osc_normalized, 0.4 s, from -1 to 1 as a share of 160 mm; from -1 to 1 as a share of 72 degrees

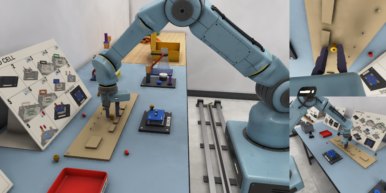R 625 -20 32, 0 1 -100, 90 43 0, 25. Base. Camera 382 765 459, 13 -91 -40, -99 -14 1

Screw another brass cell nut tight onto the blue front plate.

[-0.002, -0.005, -0.007, 0.000, 0.000, -0.007, 0.73, 0.000, 0.000, 0.000]
